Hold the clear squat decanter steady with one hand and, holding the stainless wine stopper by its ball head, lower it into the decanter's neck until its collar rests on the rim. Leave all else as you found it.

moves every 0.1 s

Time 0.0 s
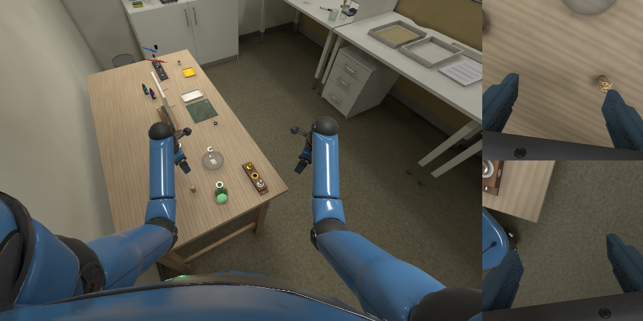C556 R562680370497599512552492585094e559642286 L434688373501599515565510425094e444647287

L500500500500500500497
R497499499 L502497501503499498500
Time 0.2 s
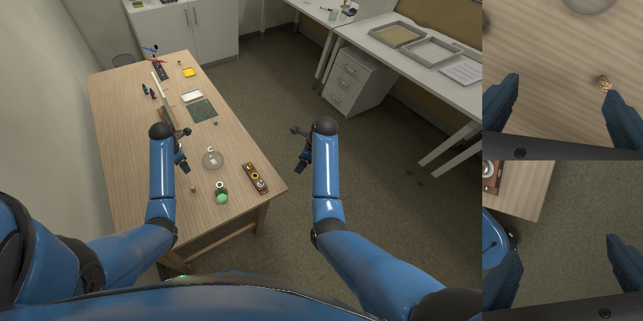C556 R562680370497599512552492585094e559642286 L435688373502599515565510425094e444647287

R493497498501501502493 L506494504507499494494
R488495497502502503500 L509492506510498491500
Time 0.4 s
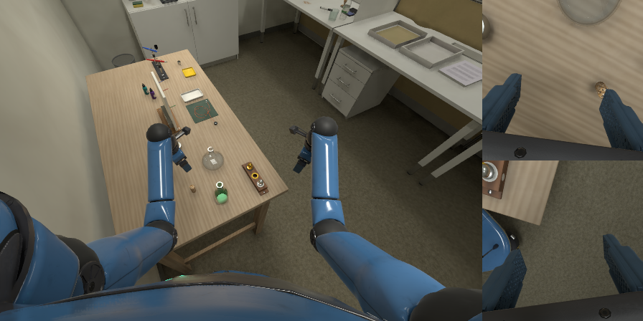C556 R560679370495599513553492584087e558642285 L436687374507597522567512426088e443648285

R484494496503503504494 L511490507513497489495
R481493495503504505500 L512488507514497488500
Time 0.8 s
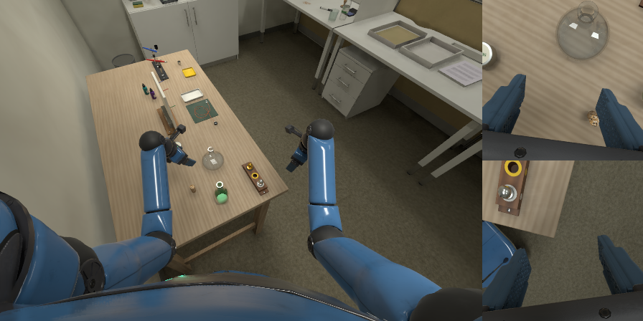C556 R551676367489598518559492580076e556644282 L442682378523588542572514432080e443650278

R478493495502504505494 L512487508513498486496
R477492495502504506500 L512487508513498486500
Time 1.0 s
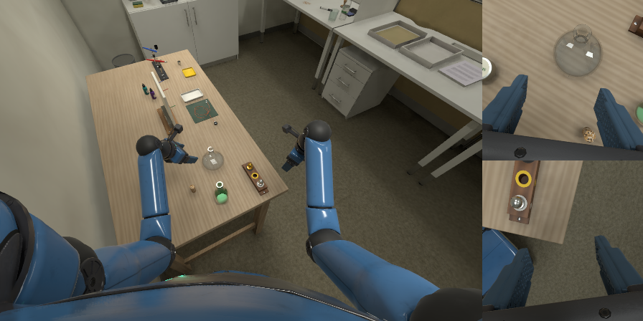C556 R546674366486597520562493578070e555645280 L444679380531581550574513434076e443651275

R478492494503504506495 L512487508513498486497
R478492495503504506500 L512487507513498486500
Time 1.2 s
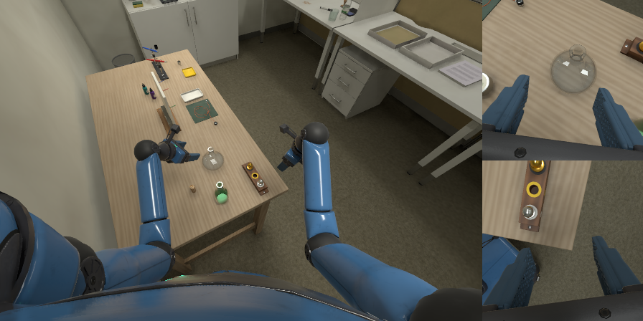C556 R542673365482596523564494576065e554646278 L447676382538572558577511437073e443652272

R478492495503504506494 L512486506513498486496
R478492495502503506500 L512486507513498486500
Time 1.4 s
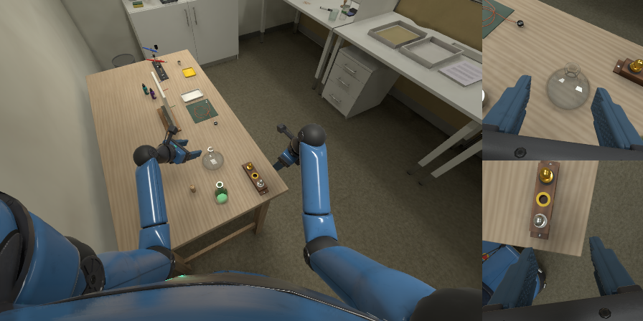C556 R537671364479594525567495574059e554647276 L450673383544561566579509439069e444653269

R478492495502503506496 L511486507513499486496
R479492495502504505500 L511486506512499486500
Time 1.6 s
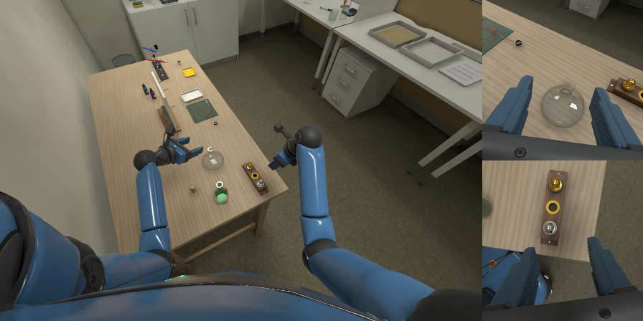C556 R532669363475593527569497572055e553648275 L452670385549549572580506440065e444653267

R480493495502504505497 L511486506512499486497
R484494496502503505500 L510487505511500487500
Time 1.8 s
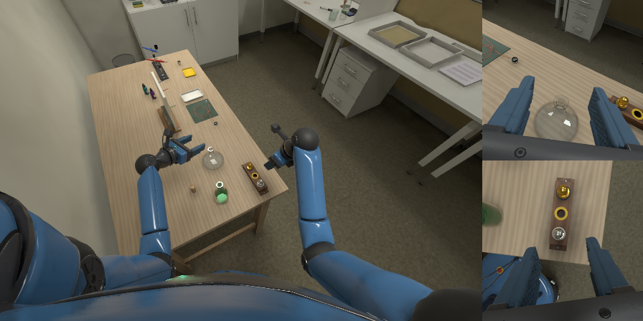C556 R528668362473592529571499570052e552648273 L455667386554537576581503441062e445653265

R488495497502502504500 L509488504510501488500
R492497498 L506492503507500492500
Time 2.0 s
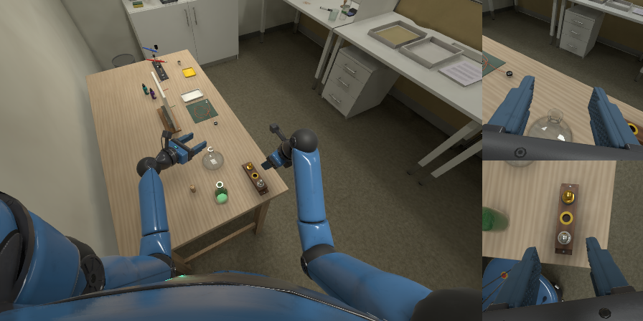C556 R525667361471591531572500569052e551649272 L456665387557528578581501441062e445653265

hold
hold
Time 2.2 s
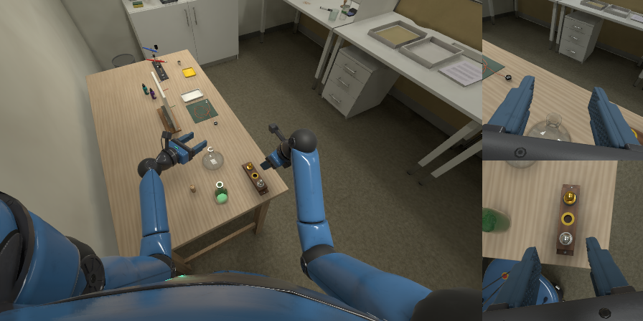C556 R525667361471591531572500569052e551649272 L457664387557526578581500441062e445653264

hold
R500502500 L500501500
R500507499e500507500 L500507500e500507500
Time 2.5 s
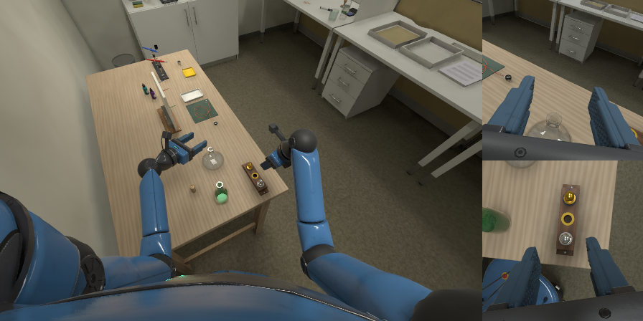C556 R525667361471591531572500569052e551649272 L457665387557526578581500441062e445653264

R500514499e500516500 L500514500e500516500
R500521500e500521500 L500520499e500521500
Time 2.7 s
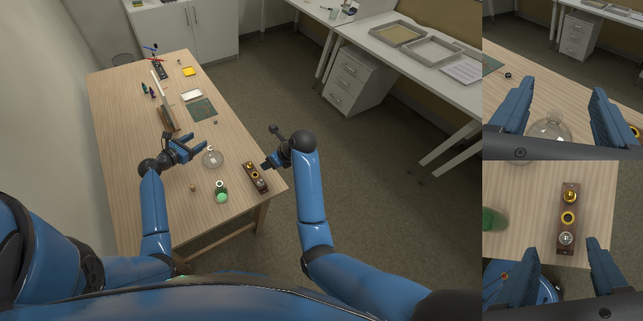C556 R525667361471591531572500569052e551649272 L457665387557526578581500441062e445653265

R500525501e500521499 L500525500e500521500
R500525500e500521498 L500525500e500520500
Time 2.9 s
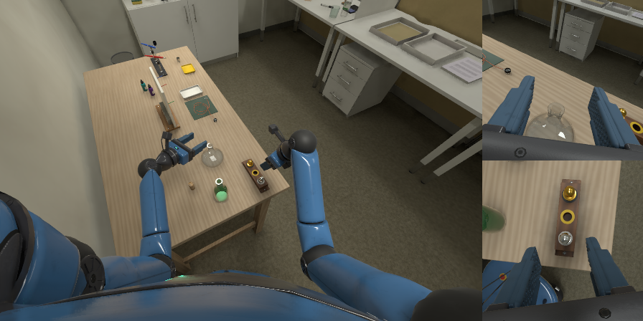C556 R525668361471591530572500569052e551649271 L456666387557526578581500441062e445653264

R500521500e500520499 L500521500e500520500
R500519500e500520500 L500519499e500520500
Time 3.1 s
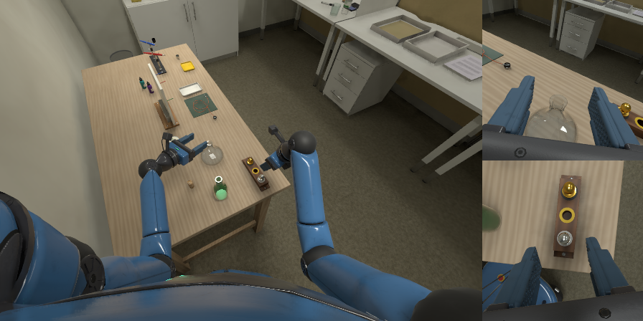C556 R525669361471591531572500569052e551649271 L457666387557526578581500441062e445653264

R500520499e500520500 L500520500e500520500
R500519499e500520500 L500520500e500520500
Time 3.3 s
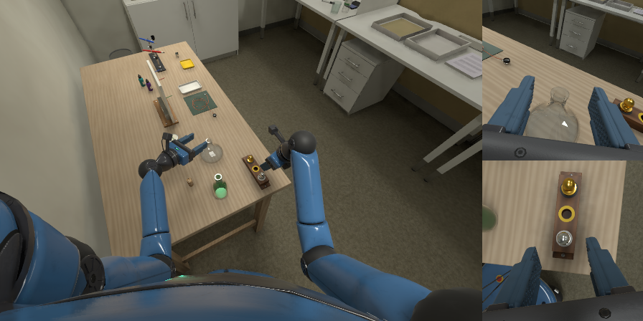C556 R525669361471591531572500569052e551649271 L456666387557526578581500441062e445653264

R500519500e500520500 L500519500e500520500
R500519501e500520501 L500519500e500520500
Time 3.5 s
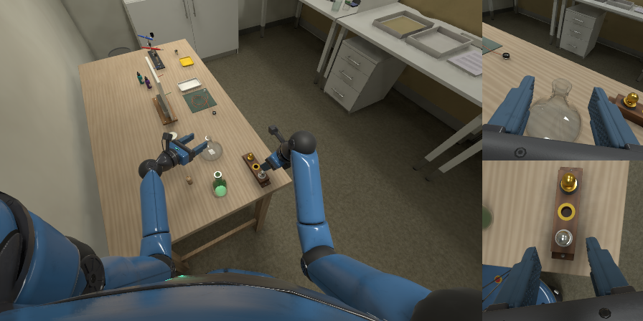C556 R525669361471591531572500569052e551649271 L457666387557526578581500441062e445653264

R500519500e500520501 L500519500e500520500
R500518499e500520501 L500518500e500520500
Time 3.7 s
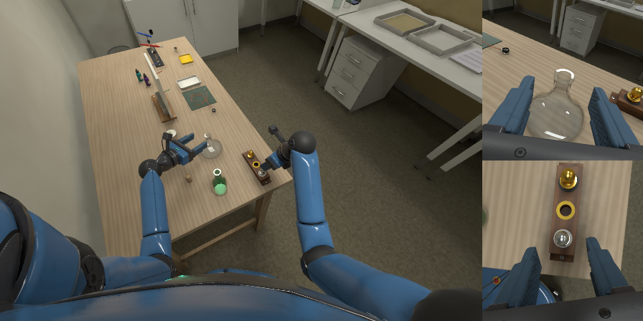C556 R525668361471591531572500569052e551649271 L457666387557526578581500441062e445653264

R500513499e500519502 L500513500e500520500
R500506500e500512503 L500506499e500513500
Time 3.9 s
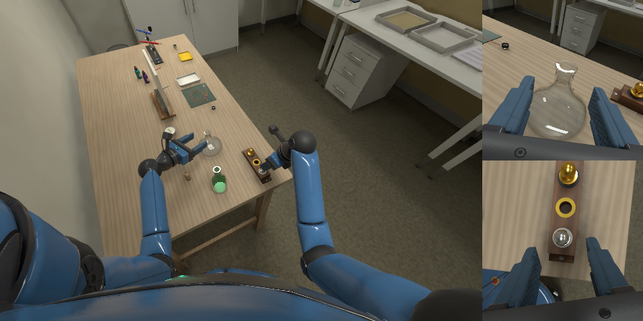C556 R525667361471591531572500569052e551649271 L456665387557526578581500441062e445653264

hold
L500500500
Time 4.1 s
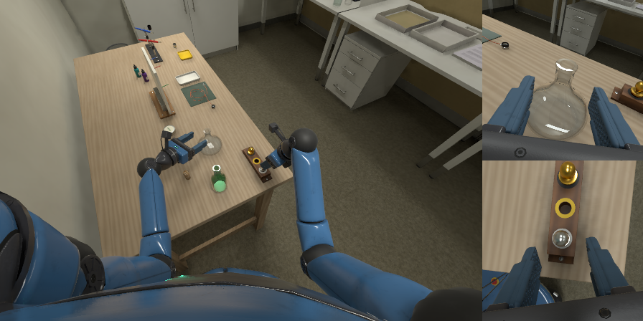C556 R525666361471591531572500569052e551649272 L457664387557526578581500441062e445653264

hold
hold
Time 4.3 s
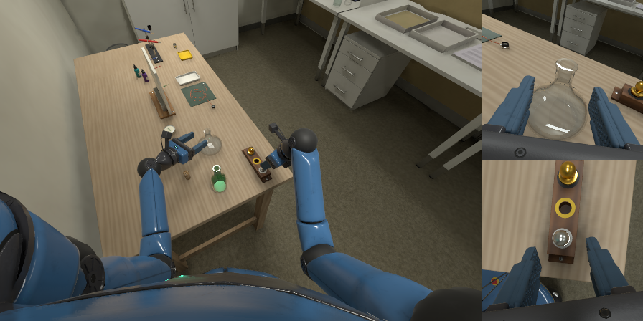C556 R525666361471591531572500569052e551649272 L457664387557526578581500441062e445653264

R497511502 L507503507
R493521504500500500497 L513506514500500499497
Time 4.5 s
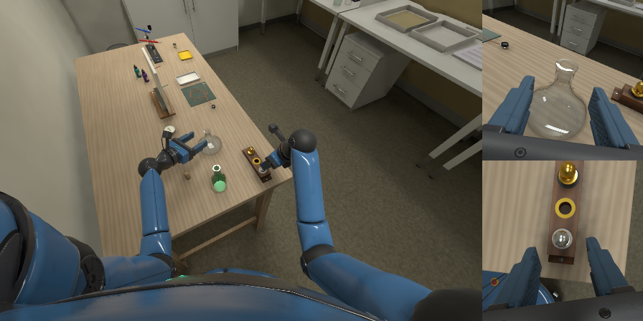C556 R524668361471591531572500569052e551649272 L458665388557526578581500441062e445653265

R492523505 L514506517
R493522506 L513506516
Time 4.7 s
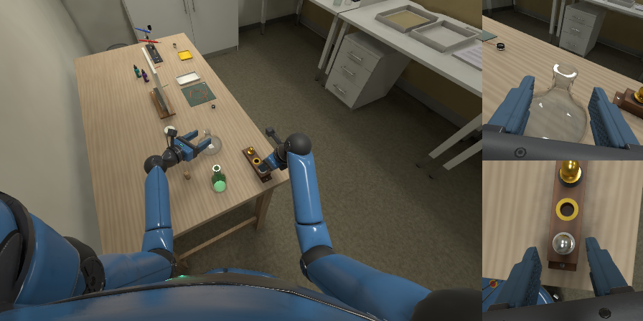C556 R522674362471591530572500569049e551649271 L461666392557526578581500441061e445653268

R494518506500500501497 L511505514500500500493
R495514504500500501495 L508503511500500500493
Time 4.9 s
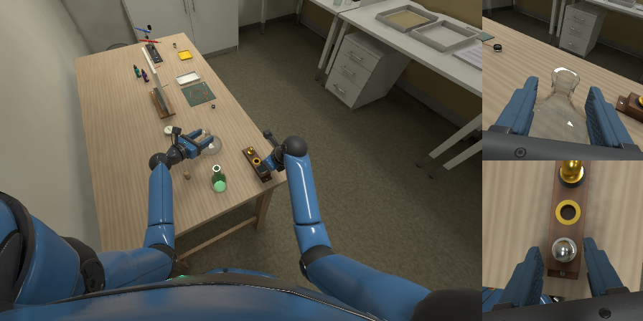C556 R521678364471591530572500569046e550649271 L463667395557526578581500441054e445652271

R497510503 L507502508
R498507502 L505502506
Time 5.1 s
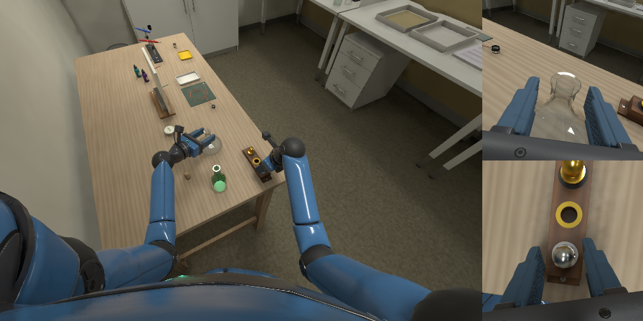C556 R520680364470591530572501569044e550649271 L465668398557526578581500441052e445652273

R499503501
R499501500
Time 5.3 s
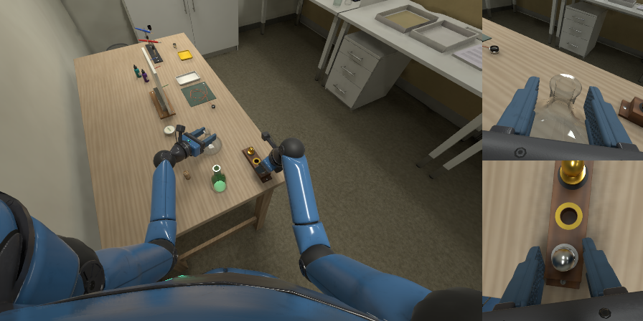C556 R520681365470591530572501569044e550649271 L465668398557526578581500441052e445652273

hold
R500500500500500500460 L500500500500500500460
R500500500500500500460 L500500500500500500460
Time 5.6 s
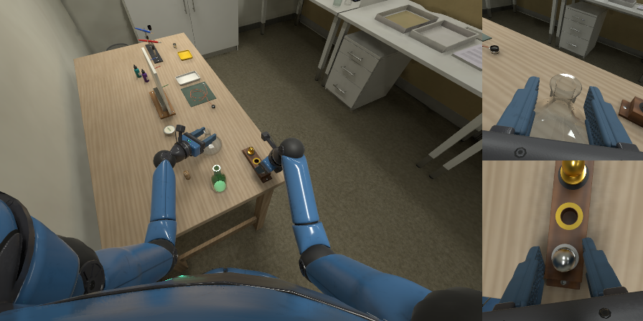C556 R520681365470591530572501569044e550649271 L465668398557526578581500441052e445652274

R500499500500500500460 L500499500500500500460
hold
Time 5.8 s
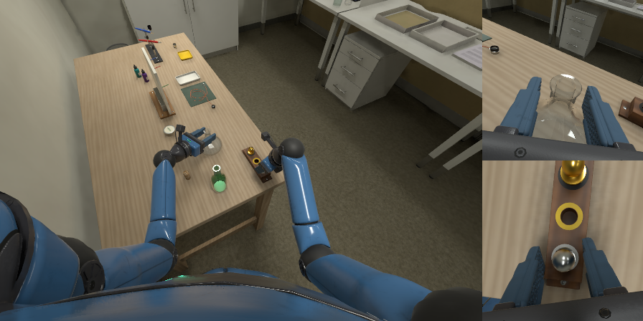C556 R520681365470591530572501569038e550649271 L465668398557526578581500441041e445652273

L500500500500500500460
R500500500500500500469 L500500500500500500467
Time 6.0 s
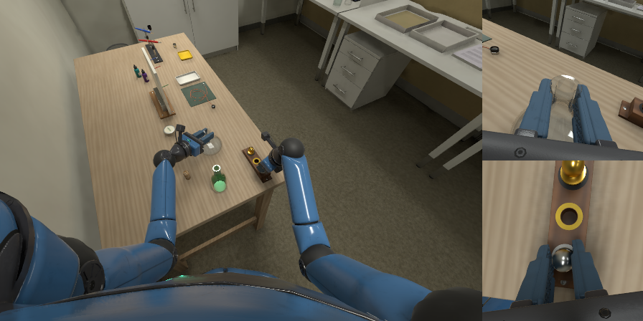C556 R520681365470591530572501569023e550649271 L465668399557526578581500441027e445652274

hold
hold
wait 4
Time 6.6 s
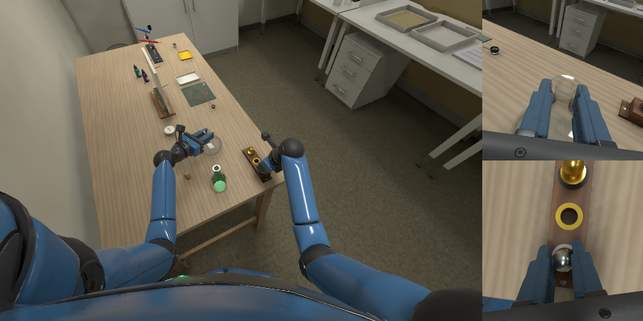C556 R520681365470591530572501569023e550649271 L465668399557525578581500441026e445652274

R500494500
R500487500
